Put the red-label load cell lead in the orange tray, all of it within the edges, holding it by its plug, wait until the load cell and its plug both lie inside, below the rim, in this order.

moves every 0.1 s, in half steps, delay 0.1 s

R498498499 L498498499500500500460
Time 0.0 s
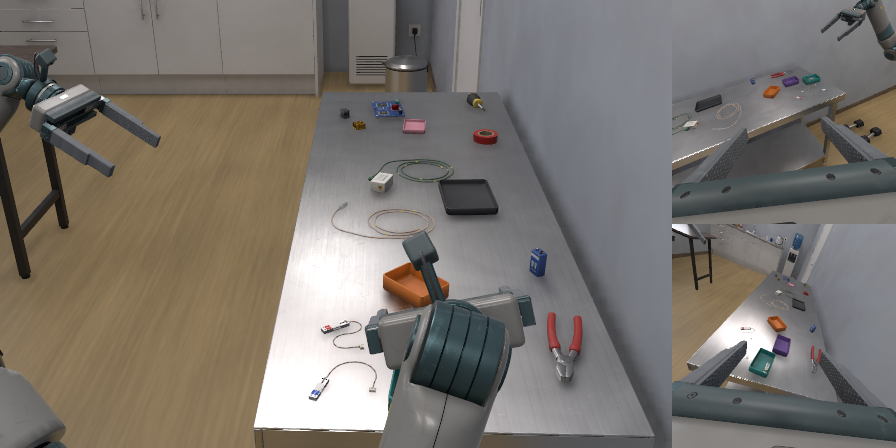C528 R528624432510543590598479499128e486660331 L409628562583545467463501407128e301657553

L512504487500498500460
L537510468500496503460
L564520446502494504460
L586524430501490506460
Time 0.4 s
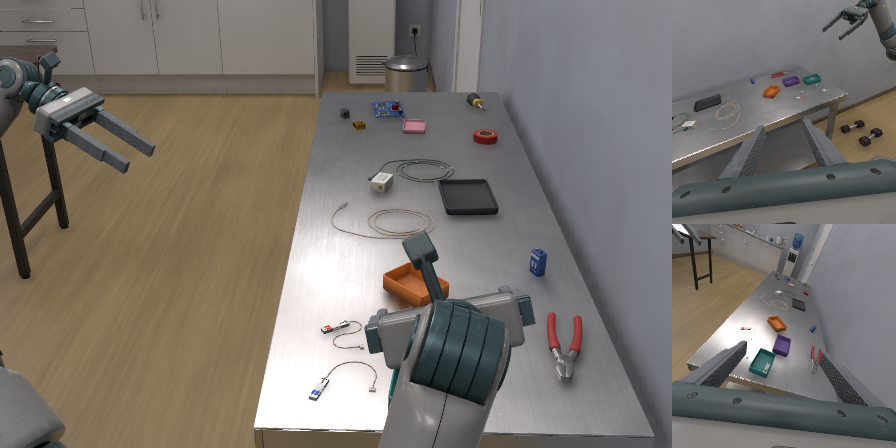C528 R528624432510543590598479499128e486660331 L413629559583545468464501407052e302658553

L598530421501490506478e574526499
L601532416501488506500e588530497
L604532416501488506500
L604534416501488506500
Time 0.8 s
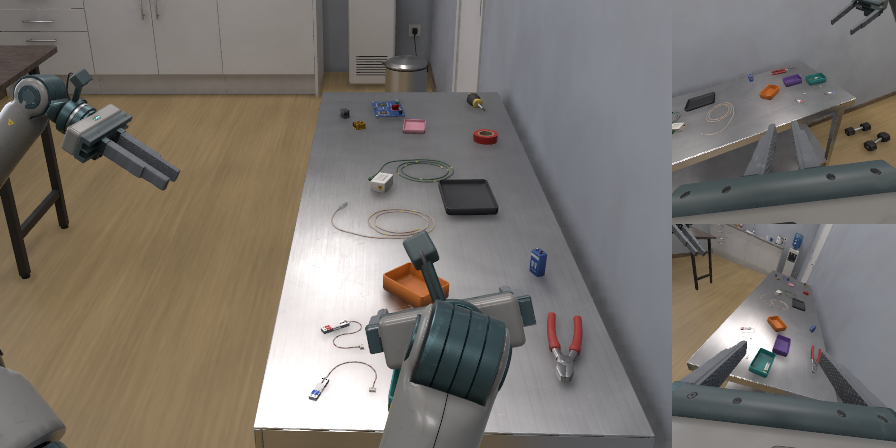C528 R528624432510544589598479499128e486660331 L429635546583549474470500405026e312661553

L603534418501488506500
L603534418501490506500
L603536418501490506500e621532469
L603538418501488506500
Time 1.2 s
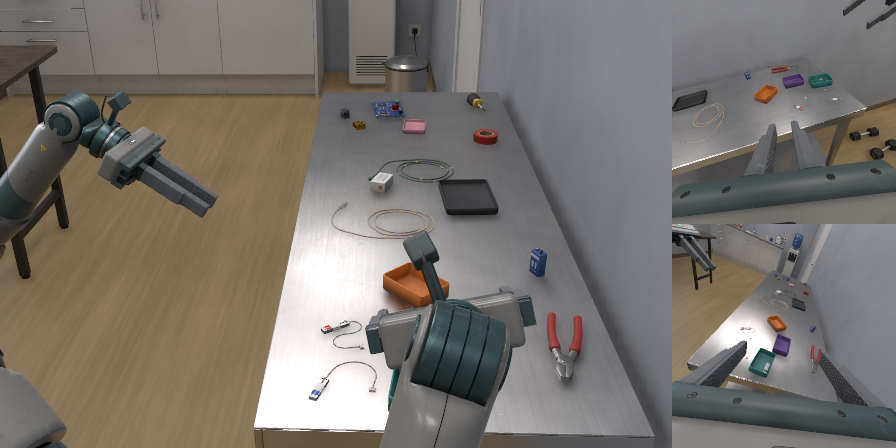C528 R528624432510544589598479499128e486660331 L447641532583552479476500403026e330666551

L603538420501488506500
L603540420502488507500
L602542422502488507500
L601546424502488507500
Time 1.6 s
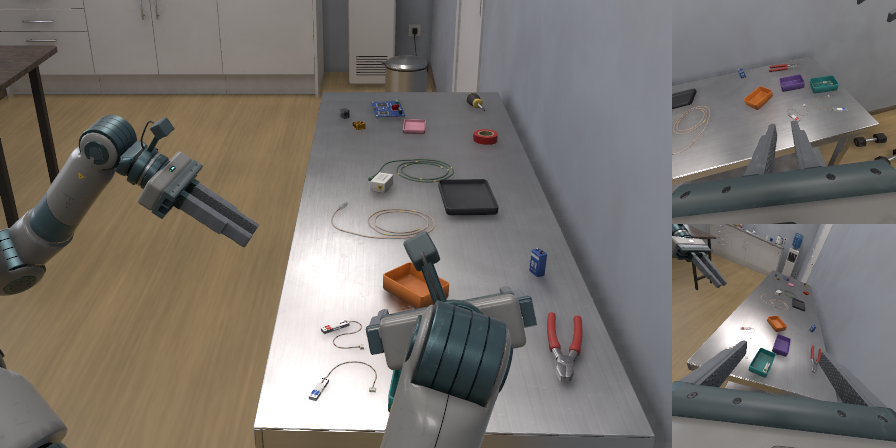C528 R528624432510543589598479499128e486660331 L465648519582556485482499402026e350671545

L600546425501488506500
L601550426501488506500
L600554428501488506500
L601560431501488506500e585518419
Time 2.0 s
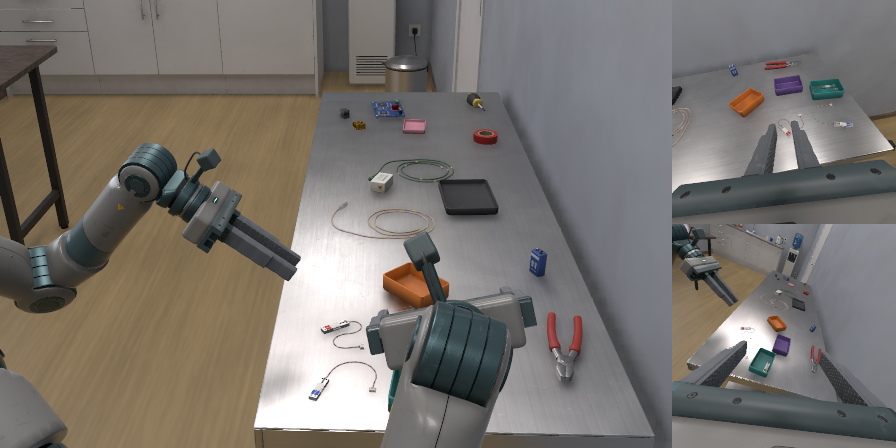C528 R528624432510543589598479499128e486660331 L483656506580559491489499401026e368674534

L598568437502488507500e576516417
L595576444502490507500e566516420
L581574459501490506500
L559568475499492504500
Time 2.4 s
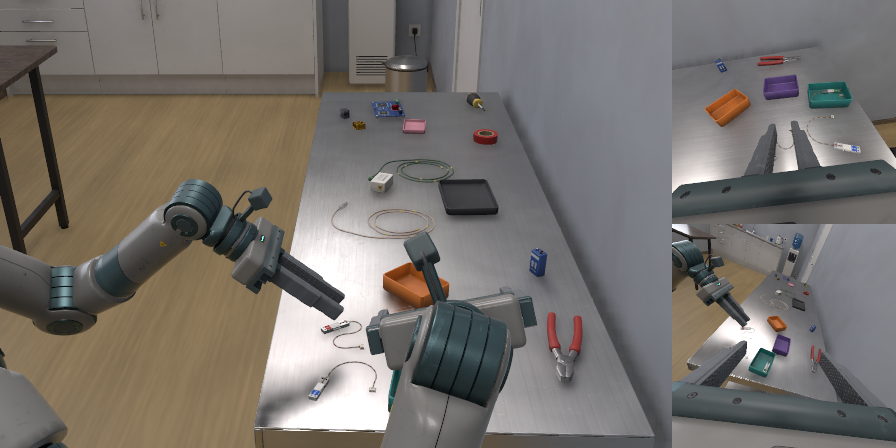C528 R528624432510543590598479499128e486660331 L500668496578562496495500400026e381676521

L536548489500494503500
hold
hold
hold
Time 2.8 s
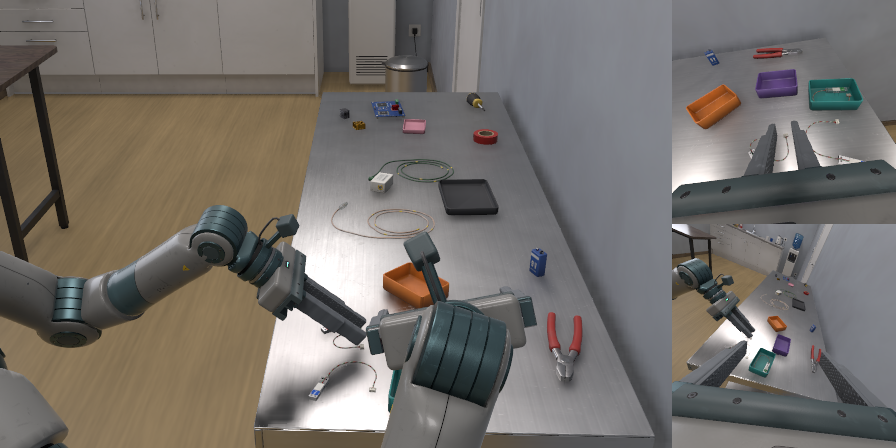C528 R528624432510543590598479499128e486660331 L506675493577564499498500400026e385678515

L497500500
hold
hold
hold
L496496502
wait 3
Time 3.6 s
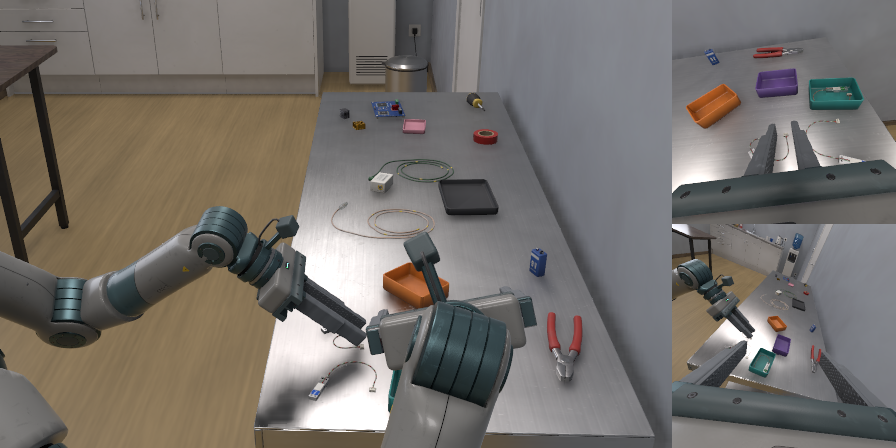C528 R528624432510543590598479499128e486660331 L506676493577564499498500400026e385678514

hold
L497500500
L498504499
L501508498
L501510498
L502512497
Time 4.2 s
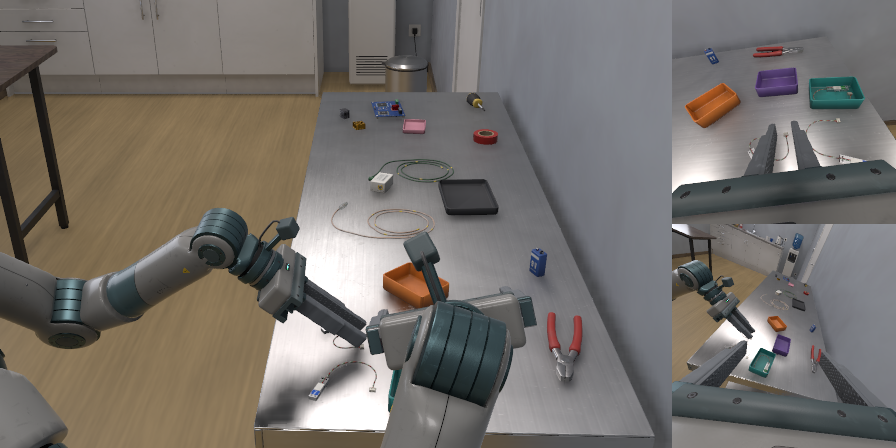C528 R528624432510543590598479499128e486660331 L507677493577564499498500400026e385679514

L501512498
L503512500
L503510500
L503512500
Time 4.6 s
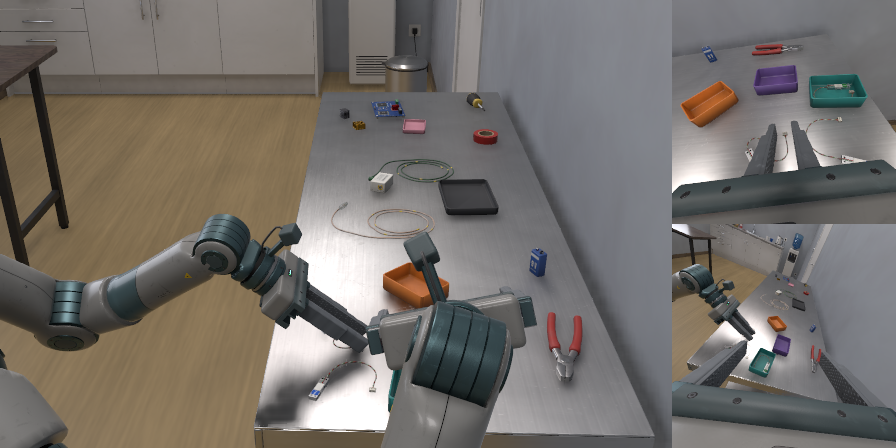C528 R528624432510543590598479499128e486660331 L507679493577564499498500400026e385679514

L503512500
L504512501
L497498500
hold
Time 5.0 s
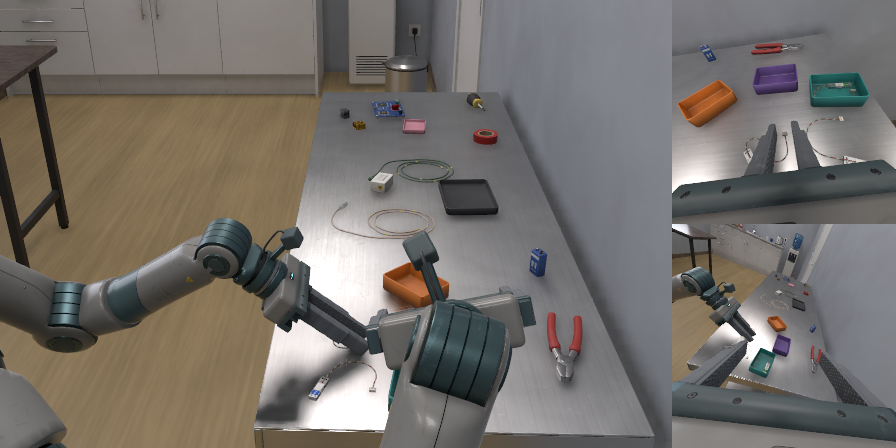C528 R528624432510543590598479499128e486660331 L508680493578563499498500400026e384680513

hold
hold
hold
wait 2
L497496500
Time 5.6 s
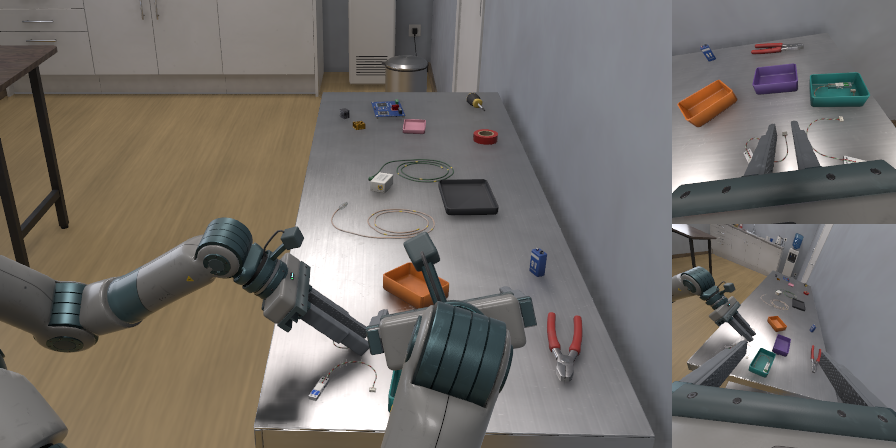C528 R528624432510543590598479499128e486660331 L508680493577564499498500400026e384680513

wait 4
L498496499
hold
hold
hold
L497498500500500500474
hold
hold
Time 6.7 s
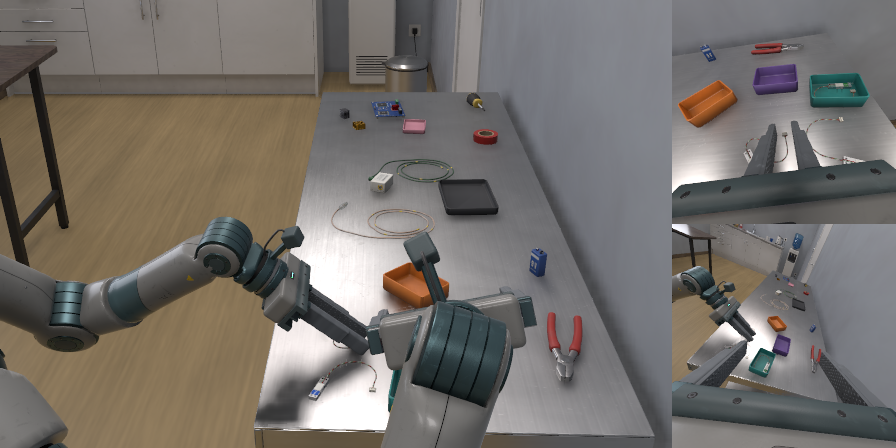C528 R528624432510543590598479499128e486660331 L508680493577564499498500400024e385679513

hold
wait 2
L490474503500502497500
L482448507500506497500
L471412515500510497500
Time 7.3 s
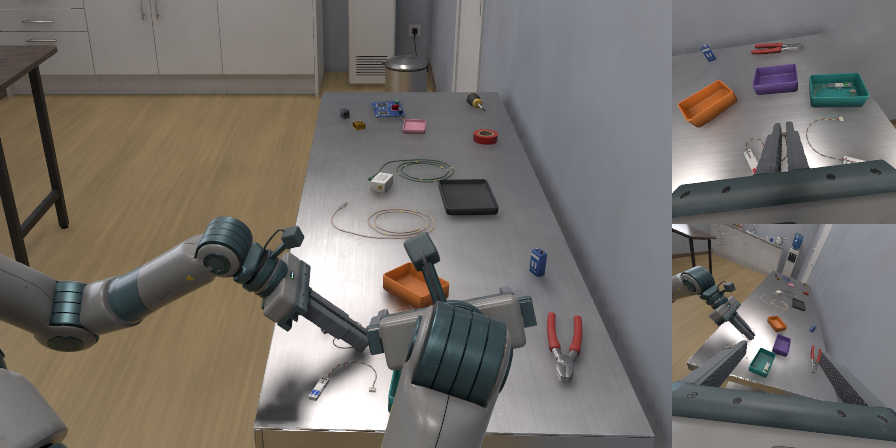C528 R528624432510543590598479499128e486660331 L508679493577563499498500400009e385679514

L463388522500514497500
L458372528500518497500
L456368532500518497500
L456366534500518497500
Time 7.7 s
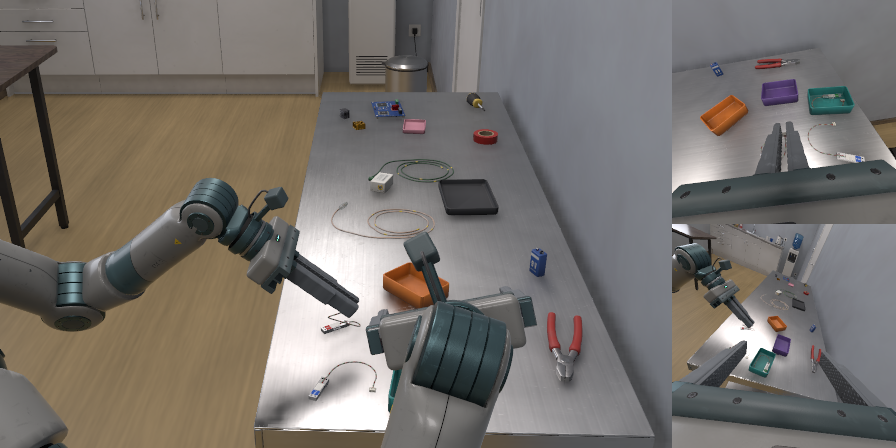C528 R528624432510543590598479499128e486660331 L503663496578562493491500400009e386673522

L462366534500518497500e519428557
L475366536500518497500e527420551
L491368536500518497500e533414543
L511372538500516497500e541406536
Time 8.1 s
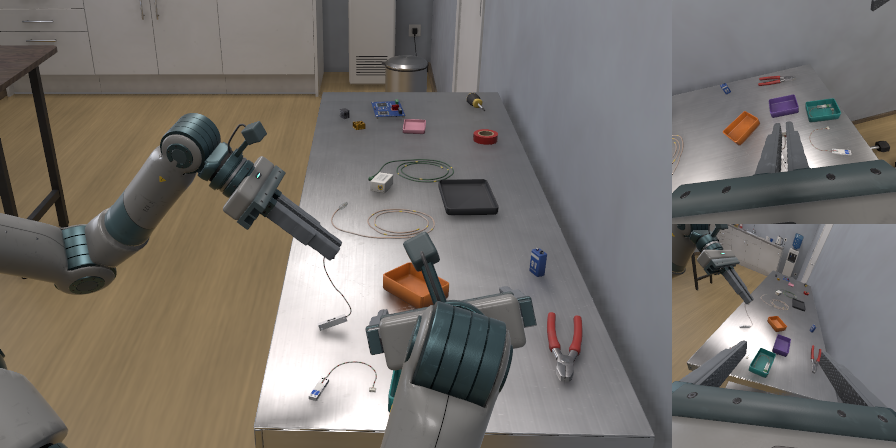C528 R528624432510543590598479499128e486660331 L497641502578561485481500402009e388661532

L528382542500512497500
L547418551
L561456562
L576484575
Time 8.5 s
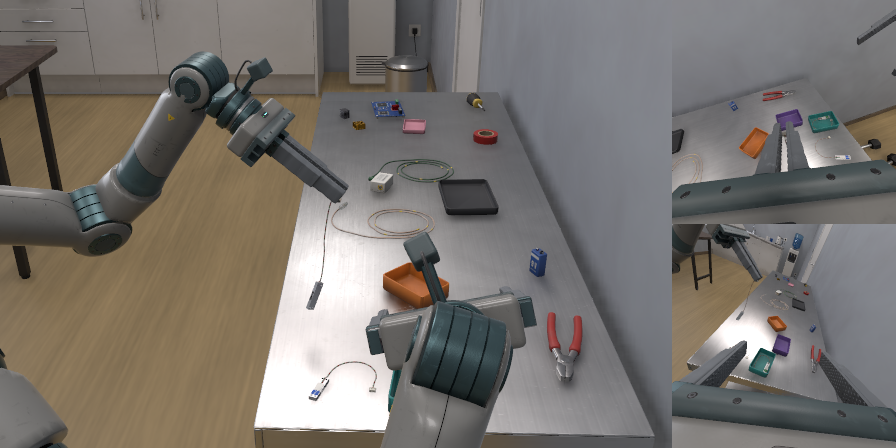C528 R528624432510543590598479499128e486660331 L501622509577560479473500404009e395645538

L588494589e532452494
L594496594
L594500591
L582504580
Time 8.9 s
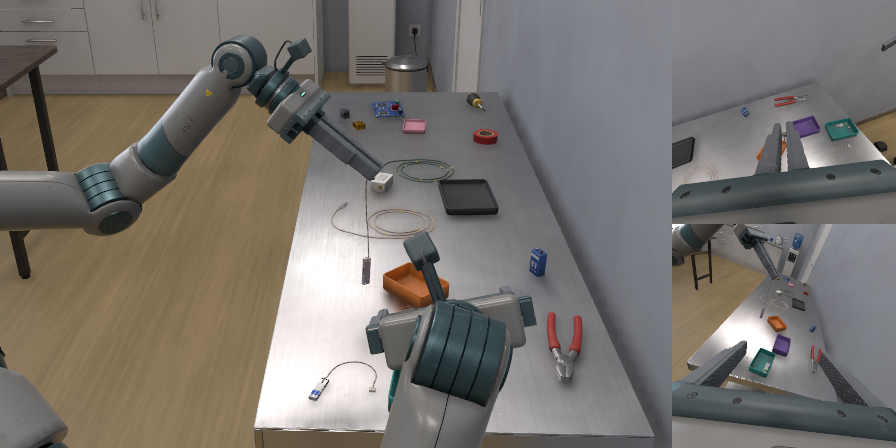C528 R528624432510543590598479499128e486660331 L515620523577560478472500404009e400636538

L569508568
L554512554
L543512546
L527510531
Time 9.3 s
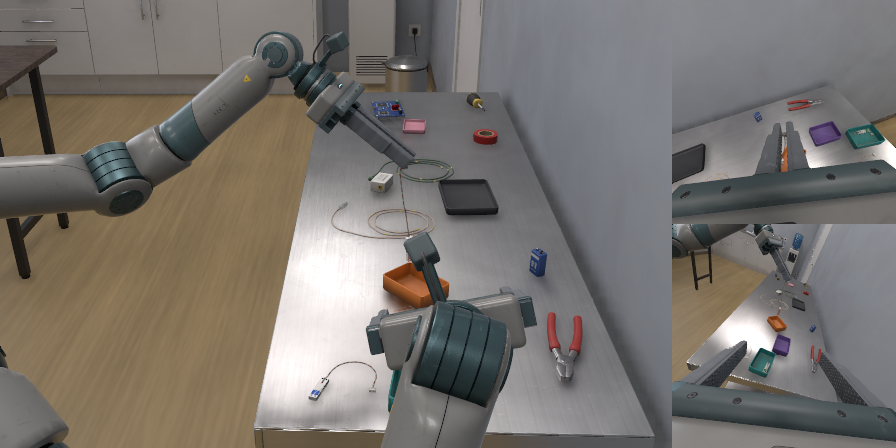C528 R528624432510543590598479499128e486660331 L528621535577560478472500404009e406627536

L513504515
hold
hold
hold
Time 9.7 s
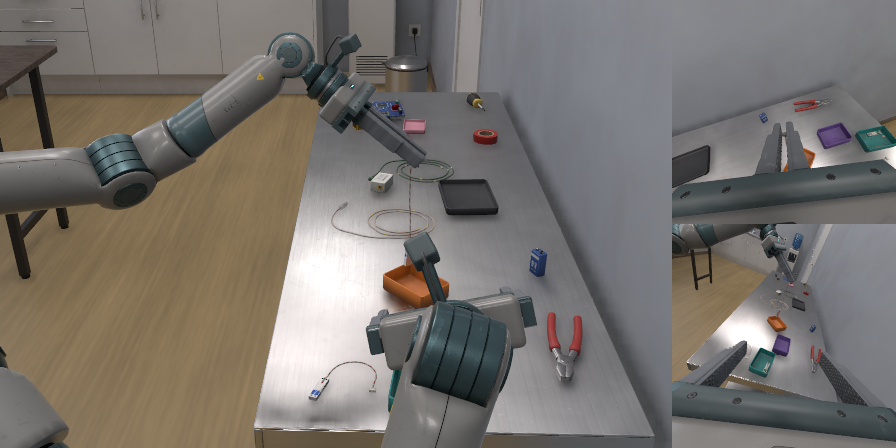C528 R528624432510543590598479499128e486660331 L532622538577560479473500404009e408624535

hold
hold
hold
L502526511
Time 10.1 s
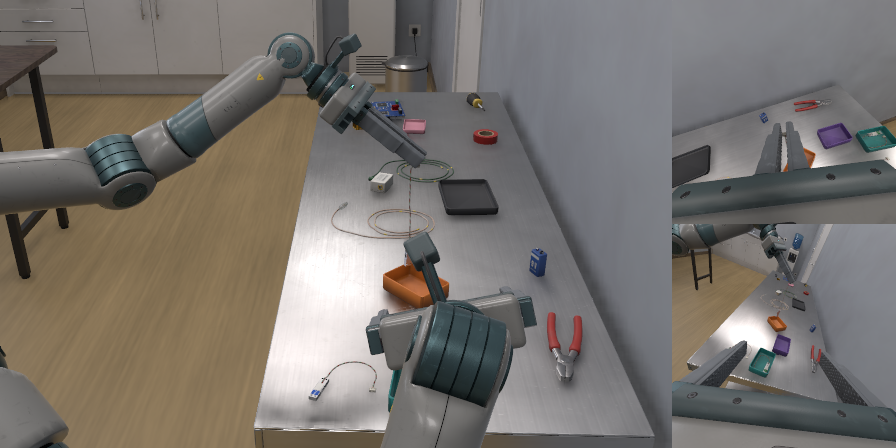C528 R528624432510543590598479499128e486660331 L532622538577560479473500404009e407624535

L509550514
L528562493e519518472
L545552461e534512455
L557540428
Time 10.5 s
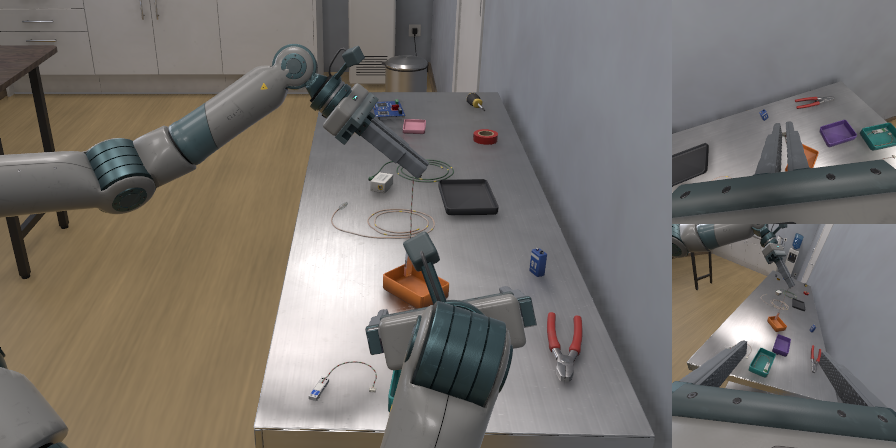C528 R528624432510543590598479499128e486660331 L534629540577560478473500404009e408626534

L562536412
L561544410
L556554417
L549566426
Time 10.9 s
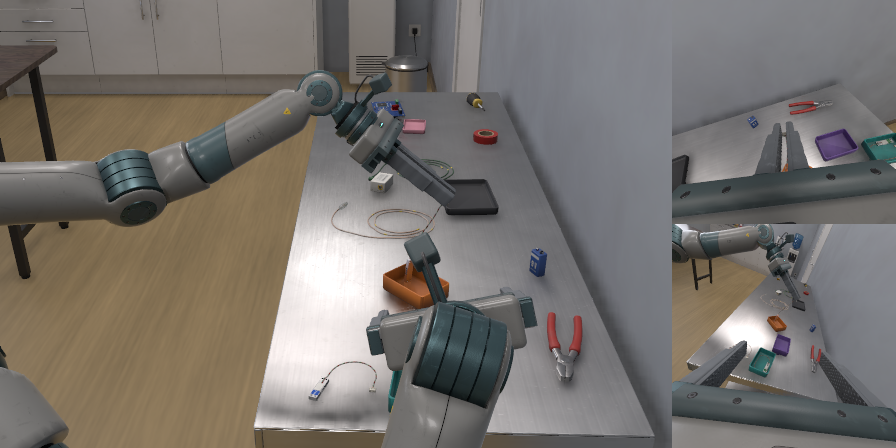C528 R528624432510543590598479499128e486660331 L545636527577560479473500404009e415627524

L540574435
L528582441
L512584448
L472578461e480580487
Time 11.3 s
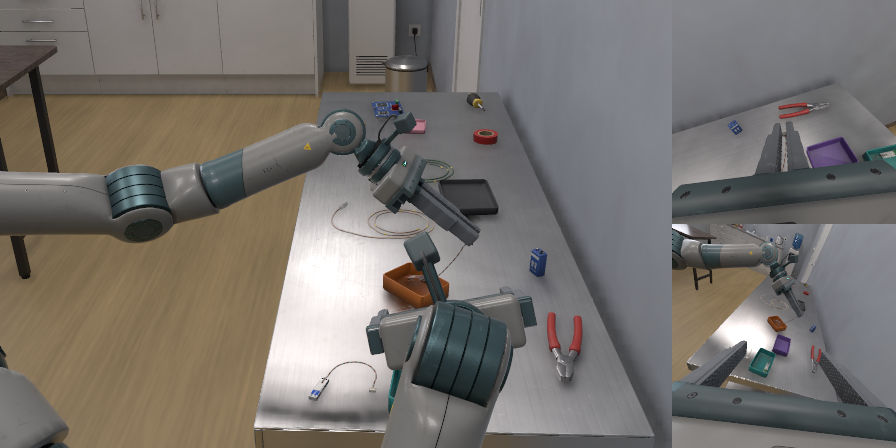C528 R528624432510543590598479499128e486660331 L553649515577560479473500404009e419630516

L431562472e449608511
L397550497
L379542524
L377534552
